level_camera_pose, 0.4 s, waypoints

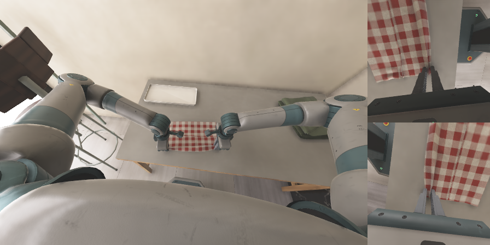R 190 684 260, 0 100 0, 0 0 100, 14. L -99 684 253, -1 100 -1, 0 -1 -100, 14. Base. Head 8 58. Camera 697, 0 85 53, 100 0 0
R548671315500600500500500600014 L475671313499600499500499400014 B500500500 E500500

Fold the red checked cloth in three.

R548671317500600500500500600007 L475672316499600499500499400007
